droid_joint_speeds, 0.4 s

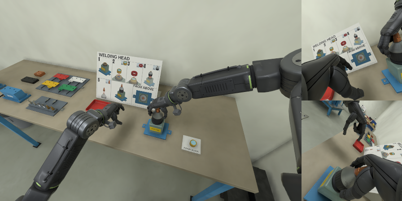R joints 108 36 -131 105 103 -22 -7, 505 -82 124, 0 -1 -100, 44 90 -1, 57, tips 12 4 104, 20 74 105, 5 74 105, -8 34 53, -18 33 49. L joints 17 27 -25 124 25 -69 35, 505 88 141, 20 -36 -91, -95 16 -28, 37, tips 13 -5 105, 12 -73 106, 5 -37 63, -9 -34 56, -18 -33 50. Torso joints 790. Base. Head -6 45. Camera 134 -9 603, 70 -7 -71, -11 -99 0

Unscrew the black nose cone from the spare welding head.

[-0.40, 0.24, 0.60, 0.30, -1.69, -0.98, 2.20, 0.29, 0.000, 0.000, 0.000, 0.000, 0.000, 0.000, 0.000, 0.000, 0.000, 0.000, 0.000, 0.004, 0.000, 0.000, 0.000, 0.00, 0.00, 0.00, 0.00, 0.00, 0.01, 0.00, 0.54, 0.000, 0.000, 0.000, 0.000, 0.000, 0.000, 0.000, 0.000, 0.000, 0.000, 0.000, 0.000, 0.000, 0.000, 0.000, 0.003, 0.000, 0.000, 0.000, 0.00, 0.00]
